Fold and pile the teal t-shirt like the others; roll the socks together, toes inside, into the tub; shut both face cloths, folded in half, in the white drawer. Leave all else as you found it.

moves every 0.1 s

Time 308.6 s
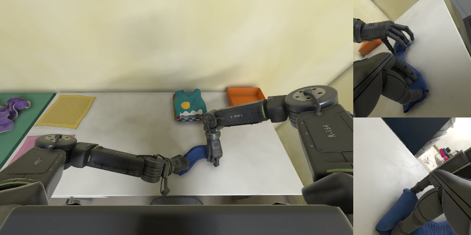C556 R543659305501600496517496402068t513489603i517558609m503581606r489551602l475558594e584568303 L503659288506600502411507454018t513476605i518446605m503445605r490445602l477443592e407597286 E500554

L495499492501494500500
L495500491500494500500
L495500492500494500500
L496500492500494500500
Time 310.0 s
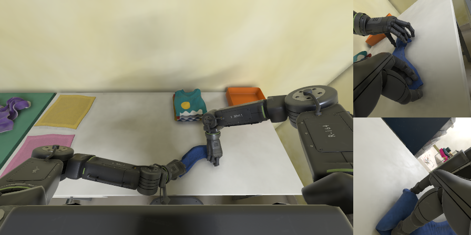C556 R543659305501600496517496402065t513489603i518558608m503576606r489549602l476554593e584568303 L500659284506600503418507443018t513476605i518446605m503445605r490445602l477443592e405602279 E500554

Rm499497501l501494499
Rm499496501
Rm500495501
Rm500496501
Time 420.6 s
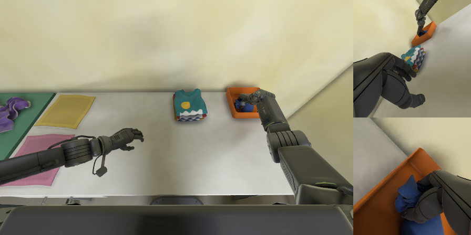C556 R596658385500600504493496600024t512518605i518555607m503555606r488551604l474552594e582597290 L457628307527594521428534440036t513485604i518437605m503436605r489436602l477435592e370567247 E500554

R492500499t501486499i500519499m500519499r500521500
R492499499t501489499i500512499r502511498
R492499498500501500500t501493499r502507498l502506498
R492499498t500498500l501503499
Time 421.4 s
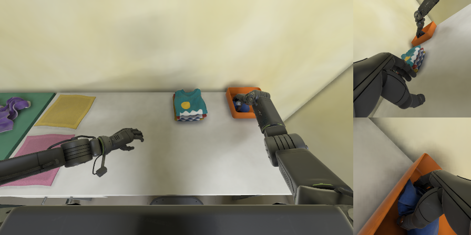C556 R591658385500600503496497600052t513507604i518571606m503571605r489572602l477573592e582600288 L457628307527594521428534440036t513485604i518437605m503436605r489436602l477435592e370567247 E500554

R495500499
R495499499500501500500
hold
hold
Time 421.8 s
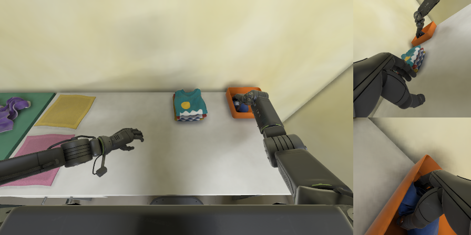C556 R589658385500600503497497600052t513507604i518571606m503571605r489572602l477573592e581601288 L457628307527594521428534440036t513485604i518437605m503436605r489436602l477435592e370567247 E500554

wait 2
Rt500495500i500506500m500506500r500505500l501503500
Rt500489500i500511500m500511500r500511500l500508498
Rt500485499i500516499m500516500r500516500l500511496
Rt500488499l500510496
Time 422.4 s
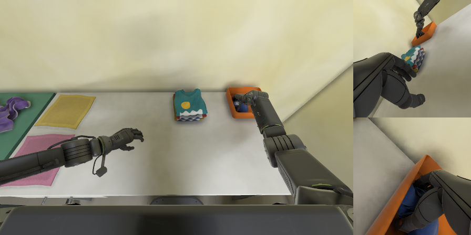C556 R589658385500600503497497600071t513498604i518582606m503581606r489582602l477580590e581601288 L457628307527594521428534440036t513485604i518437605m503436605r489436602l477435592e370567247 E500554

Rl500507496
hold
Rt500499500
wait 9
R501498499
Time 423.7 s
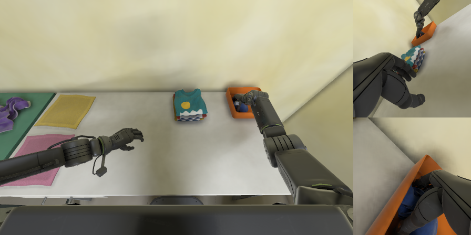C556 R589658385500600503497497600081t513491603i518588605m503588605r489588602l477585587e581601288 L457628307527594521428534440036t513485604i518437605m503436605r489436602l477435592e370567247 E500554

R501497499
R502495499500499500500
R502493499
R502491498500498500500
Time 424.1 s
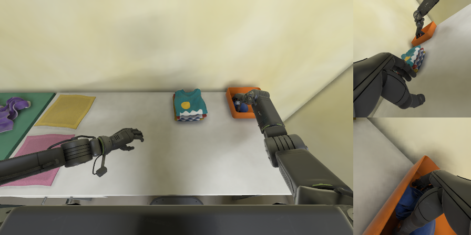C556 R590657385500600503496497600081t513491603i518588605m503588605r489588602l477585587e582600288 L457628307527594521428534440036t513485604i518437605m503436605r489436602l477435592e370567247 E500554

R502489498
R503487498500498500500
R503483499
R503479499501498500500
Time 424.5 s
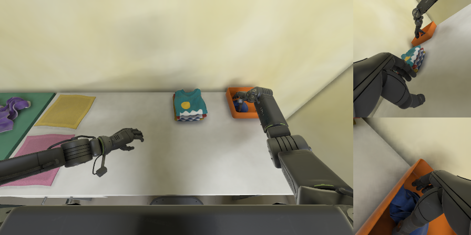C556 R591653385500600503494497600081t513491603i518588605m503588605r489588602l477585587e583600287 L457628307527594521428534440036t513485604i518437605m503436605r489436602l477435592e370567247 E500554

R503477498501498500500
R503475498501497500500
R504473498501497500500
R504472497501497501500
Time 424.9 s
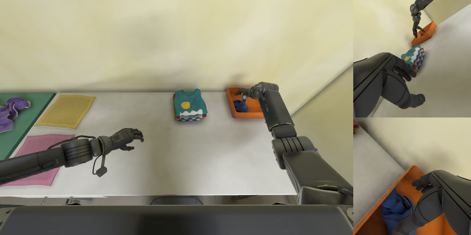C556 R591645384500600504491496600081t513491603i518588605m503588605r489588602l477585587e586599286 L457628307527594521428534440036t513485604i518437605m503436605r489436602l477435592e370567247 E500554

R505472497502496501500
R507472495502496501500
R509472493502495500500
R512471491502494500500
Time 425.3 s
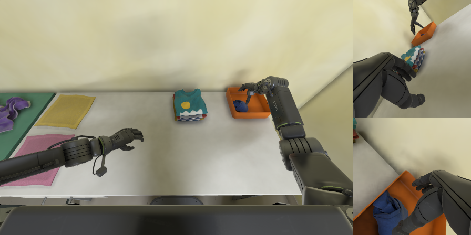C556 R594635383499600507486493599081t513491603i518588605m503588605r489588602l477585587e590598284 L457628307527594521428534440036t513485604i518437605m503436605r489436602l477435592e370567247 E500554

R513471489502493500500
R515471488503493501500
R516471487503493501500
R513476489502494501500
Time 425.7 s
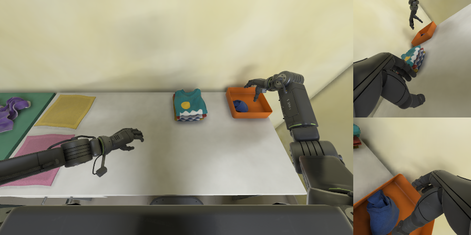C556 R599626380498600510479490597081t513491603i518588605m503588605r489588602l477585587e595596281 L457628307527594521428534440036t513485604i518437605m503436605r489436602l477435592e370567247 E500554

R509484492
R503492496
hold
hold
hold
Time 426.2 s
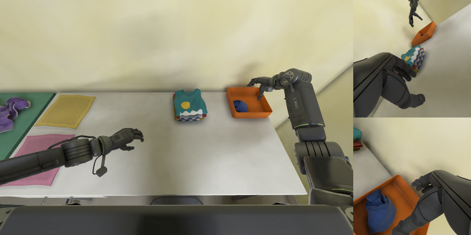C556 R600623378498599510476490597081t513491603i518588605m503588605r489588602l477585587e598595280 L457628307527594521428534440036t513485604i518437605m503436605r489436602l477435592e370567247 E500554

R496498493502500500500t500506501i500497501m500498500r500497500l499497502 L499499501500498500500t500503500i500497500m500497500r500497500l500497500
R492497488503500501500t500512501i500492501m500492500r500491500l500492504 L498499503500496501500t500504500i500496500m500496500r500496500l500496500
R487496481505500501500t500515501i500488501m500488500r500488500l500489504 L497498505500495501500i500496500
R483495477506500502500t500512500i500490500m500488500r500488500l500489503 L497498507500493500500
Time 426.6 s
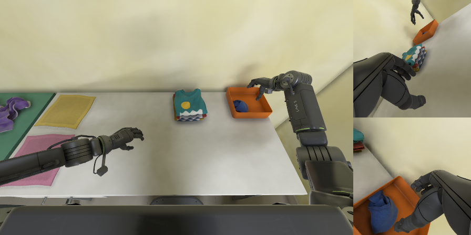C556 R598623376497599513476487596067t513501605i518580606m503581605r489581602l477578591e599597276 L456628308525594522430534437042t512488604i518433605m503433605r489433602l477431592e370567247 E500554

R479495473506500502500t500511500i500491499m500488500r500488500 L496497509500492500500
R476495470507499502500t500507500i500491500m500488500r500488500l500495500e499522468 L496498510500491500500
R474495467507499502500t500507500i500490500m500489500r500493500l500496500e489529468 L495497511500490501500
R472495465508499503500t500505500i500495500m500495500r500495500l500496500e480535467 L495497512500490501500
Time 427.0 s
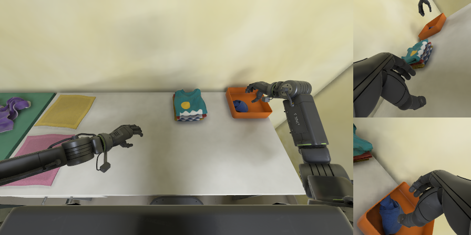C556 R590621367495598520476479595044t513511605i518568606m503567606r489567602l477569592e599604265 L455627312523594524436533431044t512489604i518433605m503433605r489433602l477431592e370569247 E500554

R471495463509500503500i500495500m500497500r500497500l500497500e475535465 L494497512500489501500
R470496462509500503500t500501500i500498500e470535464 L494497513500488500500
R468498461509501502500t500506499i500495499m500497499e466534463 L494496514500488500500
R467500461509501502500t500501500i500498500m500499500e457534464 L494496514500488500500e503506507
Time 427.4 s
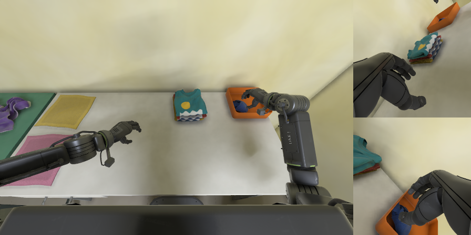C556 R580620356492595531477468592036t513515605i518564605m503563605r489564602l477566592e591616253 L453627317519594526445533423044t512489604i518433605m503433605r489433602l477431592e371571248 E500554

R465502462509501502500e448533465 L494496514499487500500
R464503463509501503500i500501500e440530464 L494496514499487501500
R464505464509501503500e444523461 L494496514500487501500
R464507465509501502500 L494496514500488501500
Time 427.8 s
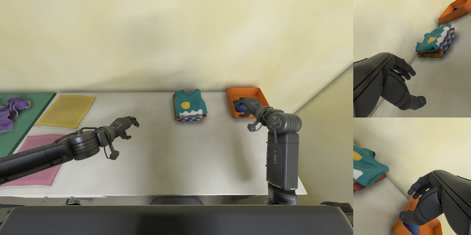C556 R570620345491591539479459589034t513516605i518563605m503563605r489564602l477566592e573626241 L451626321516595527455532416044t512489604i518433605m503433605r489433602l477431592e372573250 E500554

R465508466508501502500 L495496514500488500500
R465508467508501502500 L496496513500489500500
R467508469507501502500 L496496512500489500500
R469508472507501502500e471497457 L496496511500490501500
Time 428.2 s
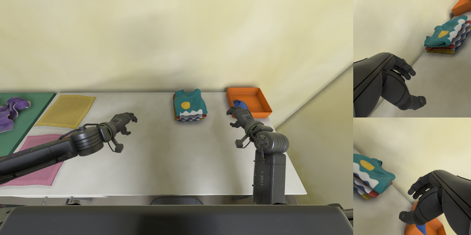C556 R557623334490586549481450584035t513516605i518563605m503563605r489564602l477566592e560628226 L449625327511595529468531411044t512489604i518433605m503433605r489433602l477431592e374577253 E500554

R472508474507500502500 L496497510500491501500
R475507477506500502500 L497498509500492501500
R478506480505500502500 L497498508500493501500
R482505483504500501500 L498498507500494500500
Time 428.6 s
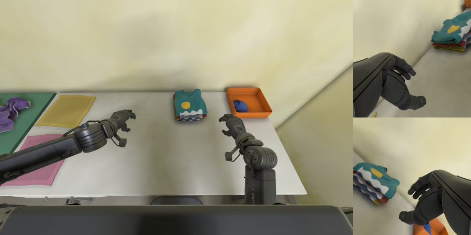C556 R548625326488583555483444581035t513516605i518563605m503563605r489564602l477566592e552626214 L448624330508595530477531408044t512489604i518433605m503433605r489433602l477431592e375579255 E500554

R488503489503500501500 L499498504500496500500
hold
hold
hold
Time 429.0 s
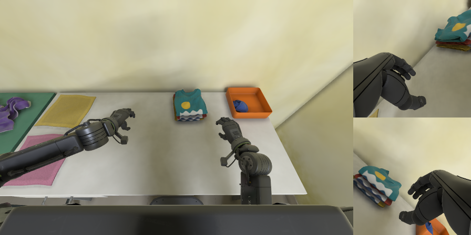C556 R545626324488581557483441579035t513516605i518563605m503563605r489564602l477566592e549625210 L447624331507595530480531407044t512489604i518433605m503433605r489433602l477431592e376580256 E500554

R501500499
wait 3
R501500499 L502499499
R501501499
hold
hold
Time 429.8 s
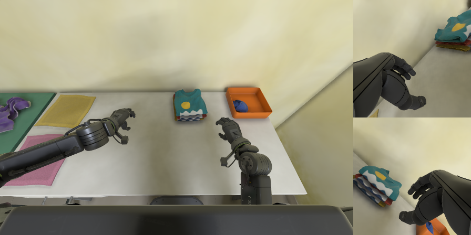C556 R545627324488581557483441579035t513516605i518563605m503563605r489564602l477566592e550625210 L447624331507595530480531407044t512489604i518433605m503433605r489433602l477431592e376581256 E500554

hold
hold
B498503500
B495509500
B492516500
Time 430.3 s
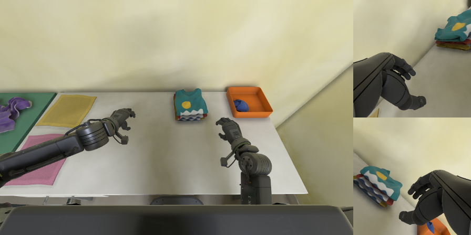C556 R545627323487581557483441579035t513516605i518563605m503563605r489564602l477566592e549625209 L447623331506595530480531407044t512489604i518433605m503433605r489433602l477431592e376581256 E500554

B489522500
B485529500
B481535500
B479540500
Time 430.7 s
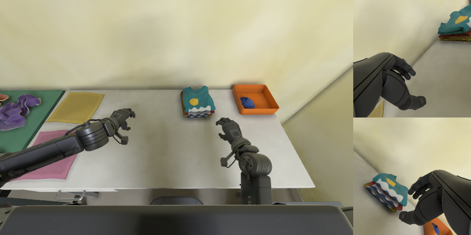C556 R545627323488581557483441579035t513516605i518563605m503563605r489564602l477566592e551625210 L447624331506595530480531407044t512489604i518433605m503433605r489433602l477431592e378580256 E500554

B476545500
B474550500
B471555500
B470558501
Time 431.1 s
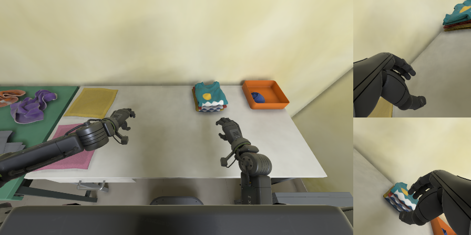C556 R545627323488581557483441579035t513516605i518563605m503563605r489564602l477566592e552625211 L447624331506595530480531407044t512489604i518433605m503433605r489433602l477431592e379581257 E500554

B468561501
B467564500
B465566500
B465567500
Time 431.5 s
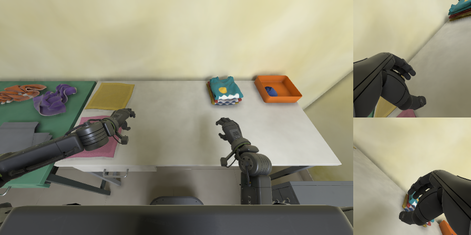C556 R545627323488581557483441579035t513516605i518563605m503563605r489564602l477566592e553625211 L447624331507595530480531407044t512489604i518433605m503433605r489433602l477431592e380581258 E500554

B464567500
B465567500
B465566501
B466565501
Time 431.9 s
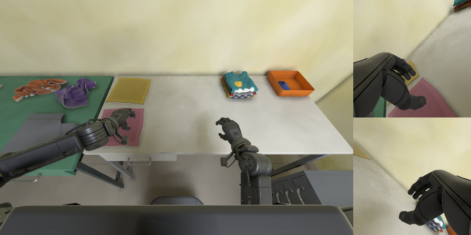C556 R545627324488581557483441579035t513516605i518563605m503563605r489564602l477566592e553625211 L448624331507595530480531407044t512489604i518433605m503433605r489433602l477431592e380581258 E500554

B467563500
B469560500
B470556500
B472552500
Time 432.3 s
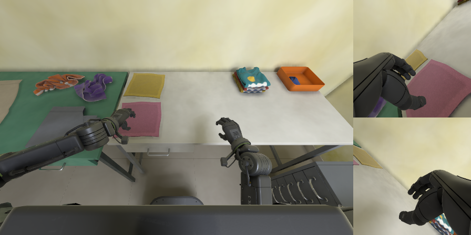C556 R545626324488581557483441579035t513516605i518563605m503563605r489564602l477566592e553625211 L448624331507595530480531407044t512489604i518433605m503433605r489433602l477431592e380581258 E500554

R502500499 B475548500
B478543500
B481537500
B483531500
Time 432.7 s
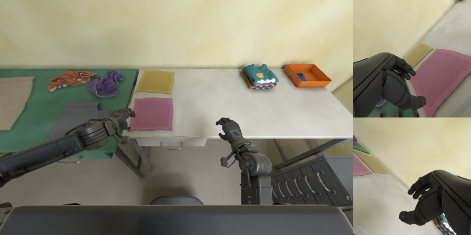C556 R546626324488581557483441579035t513516605i518563605m503563605r489564602l477566592e552625211 L448624331507595530480531407044t512489604i518433605m503433605r489433602l477431592e379581257 E500554

B486526500
B490519500
B494513500
hold
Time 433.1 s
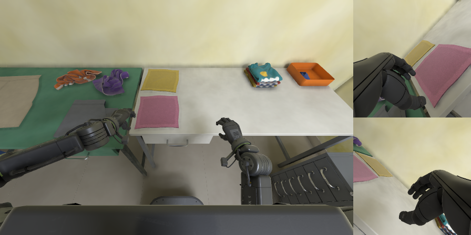C556 R546626324488581557483441579035t513516605i518563605m503563605r489564602l477566592e551625210 L448624332507595530480531407044t512489604i518433605m503433605r489433602l477431592e378581257 E500554

hold
hold
hold
hold
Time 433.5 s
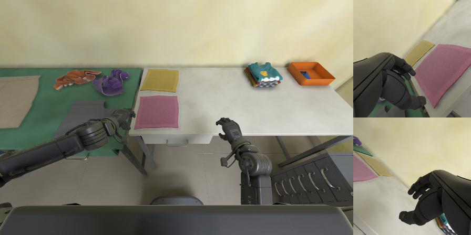C556 R545627323488581557483441579035t513516605i518563605m503563605r489564602l477566592e549625209 L447624331507595530480531407044t512489604i518433605m503433605r489433602l477431592e376581256 E500554

hold
hold
hold
hold
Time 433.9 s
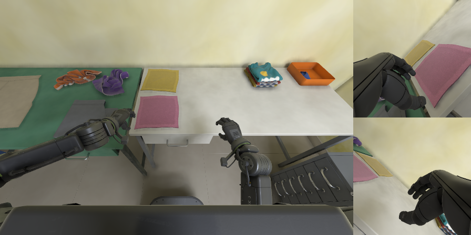C556 R545627324488581557483441579035t513516605i518563605m503563605r489564602l477566592e550625209 L447624331507595530480531407044t512489604i518433605m503433605r489433602l477431592e376581256 E500554

R501501499 L501500499
R501506499e500506500 L501505499e500506500
R501514499e500515500 L501514499e500515500
R501523499e500523500 L501523499e500523500
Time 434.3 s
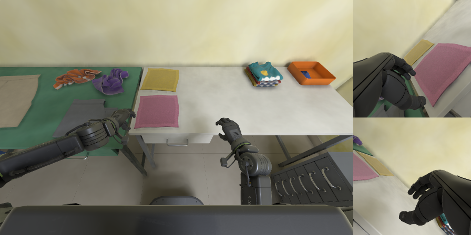C556 R545627324488581557483441579035t513516605i518563605m503563605r489564602l477566592e550624209 L448624331507595530480531407044t512489604i518433605m503433605r489433602l477431592e376580256 E500554

R501531499e500526499 L501531499e501529499
R500532499e500527498 L500532499e501529499
R500531499e500527499 L500530499e500529499
R500528499e500528500 L500527499e500528500
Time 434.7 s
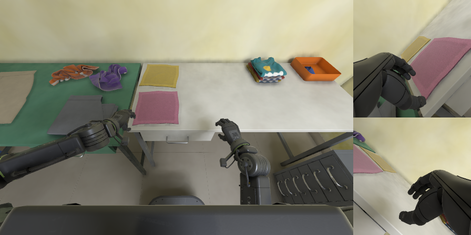C556 R545628324488581557483441579035t513516605i518563605m503563605r489564602l477566592e550623209 L447625331507595530480531407044t512489604i518433605m503433605r489433602l477431592e376580256 E500554

R501527499e500528500 L501526499e500528500
R501526499e500528500 L501526499e500527500
R501523499e500528501 L501523499e499526501
R501516499e500524502 L501516499e499520501
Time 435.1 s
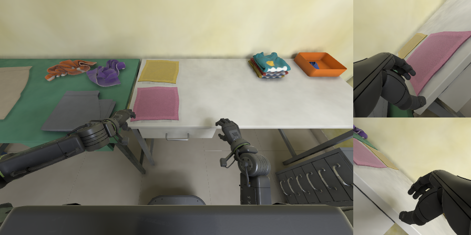C556 R545628323488581557483441579035t513516605i518563605m503563605r489564602l477566592e550623209 L447625331507595530480531407044t512489604i518433605m503433605r489433602l477431592e376580256 E500554

hold
hold
hold
hold
R498499500501499500500
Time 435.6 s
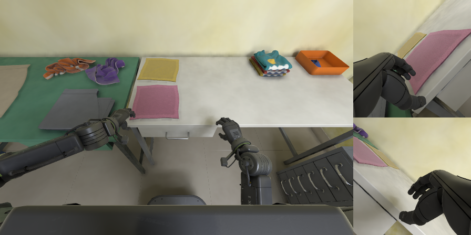C556 R545626324488581557483441579035t513516605i518563605m503563605r489564602l477566592e550625210 L448623331507595530480531407044t512489604i518433605m503433605r489433602l477431592e376581256 E500554

R491495503505497501500
R476488509511493503500
R459478514519489506500e503503508
R444468517527488509500e504504511
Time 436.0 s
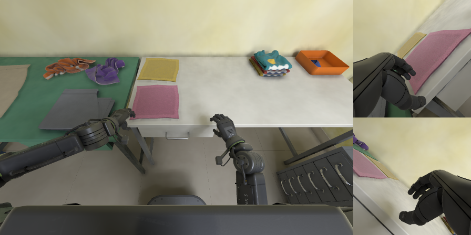C556 R536622327480572566479431569035t513516605i518563605m503563605r489564602l477566592e550625211 L447623331507595530480531407044t512489604i518433605m503433605r489433602l477431592e376581256 E500554

R436461515532489513500e507505514
R435461512532494516500e511505516
R440471507527501519500e513505518
R449489504516509519500e515504520
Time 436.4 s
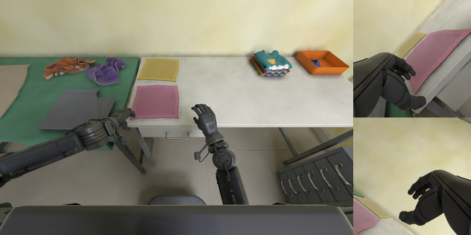C556 R515609332466540585490409539035t513516605i518563605m503563605r489564602l477566592e552627215 L448623331507595530480531407044t512489604i518433605m503433605r489433602l477431592e376581256 E500554

R458515500503515515500e517504520
R465542494489518508500e518503520
R470564486478518500500e516503518
R475578477470515492500e512502515
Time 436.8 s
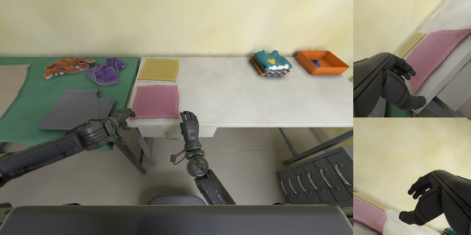C556 R503622330479547586507413549035t513516605i518563605m503563605r489564602l477566592e557628222 L448624331507595530480531407044t512489604i518433605m503433605r489433602l477431592e376581256 E500554

R480581470468511486500e510501512
R486573468470507483500e508501510
R492556471476504485500e506500508
R497534480484502490500e504500505
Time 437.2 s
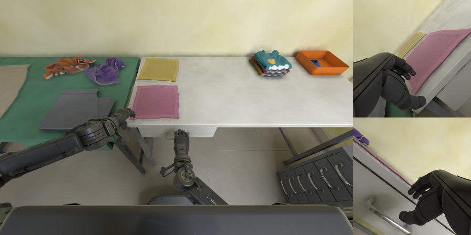C556 R499646320496573568499432573035t513516605i518563605m503563605r489564602l477566592e560628225 L448624331507595530480531407044t512489604i518433605m503433605r489433602l477431592e376581256 E500554

R500516489
hold
hold
hold
hold
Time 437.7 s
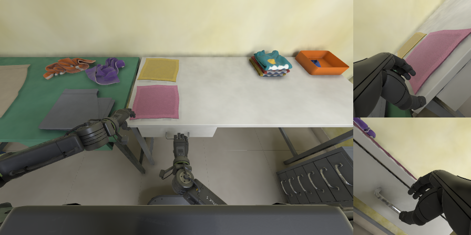C556 R499648319498577564498436577035t513516605i518563605m503563605r489564602l477566592e561628226 L448624331507595530480531407044t512489604i518433605m503433605r489433602l477431592e376581256 E500554

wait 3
R500499500
hold
hold
R501499499
hold
hold
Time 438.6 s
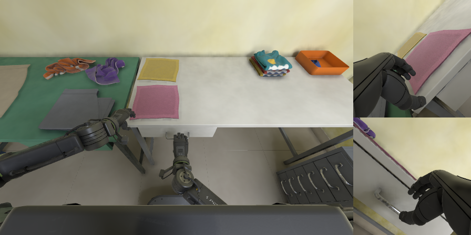C556 R499648319498577564498436577035t513516605i518563605m503563605r489564602l477566592e560628226 L448624331507595530480531407044t512489604i518433605m503433605r489433602l477431592e376581256 E500554

R501502501
R500506504
R500508507
R500509508
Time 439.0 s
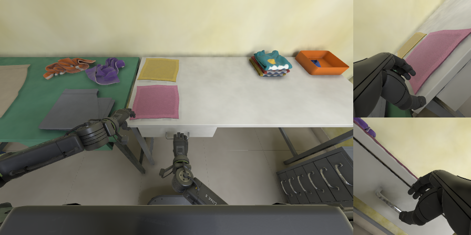C556 R498650320498577564498436577035t513516605i518563605m503563605r489564602l477566592e560628227 L448624331507595530480531407044t512489604i518433605m503433605r489433602l477431592e376581256 E500554

R500510508
R500510508
R500510508
R500509508
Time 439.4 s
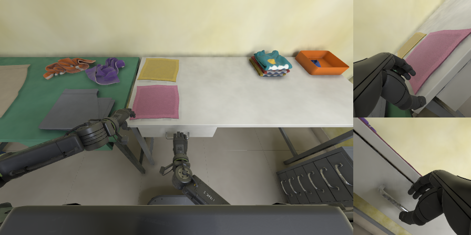C556 R498653323498577564498436576035t513516605i518563605m503563605r489564602l477566592e559629229 L448624331507595530480531407044t512489604i518433605m503433605r489433602l477431592e376581256 E500554

R500509508
R500510508
R500510508
R500510508
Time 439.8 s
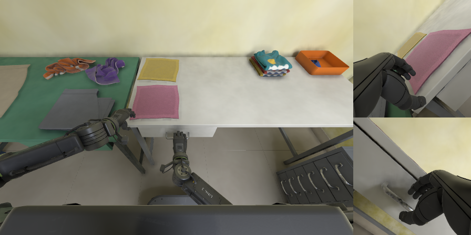C556 R498657326498577564498436576035t513516605i518563605m503563605r489564602l477566592e558629232 L448624331507595530480531407044t512489604i518433605m503433605r489433602l477431592e376581256 E500554

R500509508
R500509508
R500507506
hold
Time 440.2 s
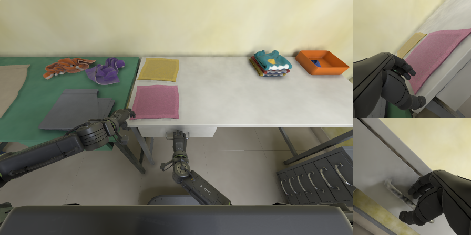C556 R498660329498577564498436577035t513516605i518563605m503563605r489564602l477566592e557629234 L448624331507595530480531407044t512489604i518433605m503433605r489433602l477431592e376581256 E500554

R501501500
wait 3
Rt500502500i500499500m500498500r500498500l500499500
Rt500505500i500496500m500495500r500495500l500496500
Rt500505500m500495500
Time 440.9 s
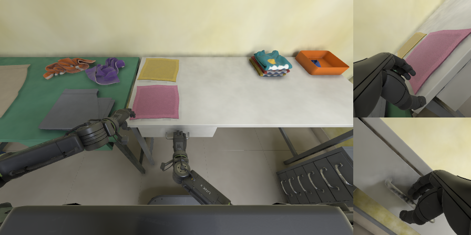C556 R498660329498577564498436577030t513518605i518561605m503560605r489561602l477564592e557629234 L448624331507595530480531407044t512489604i518433605m503433605r489433602l477431592e376581256 E500554

Rt500505500i500496500m500495500r500495500l500496500
Rt500505500i500496500m500494500r500495500l500496500
Rt500505500i500496500m500495500r500495500l500496500
Rt500504500i500496500m500494500r500495500l500495500
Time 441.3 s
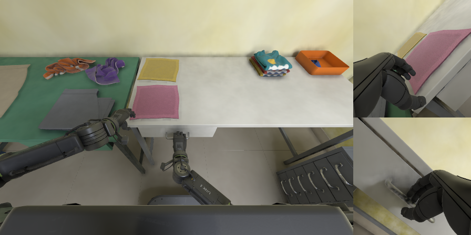C556 R498660329498577564498436577020t513523605i518557605m503554606r489556602l477560592e557629234 L448624331507595530480531407044t512489604i518433605m503433605r489433602l477431592e376581256 E500554

Rt500504500i500496500m500494500r500495500l500495500
Rt500505500i500496500m500494500r500495500l500495500
Rt500505500i500496500m500494500r500495500l500495500
Rt500505500i500496500m500494500r500495500l500494500
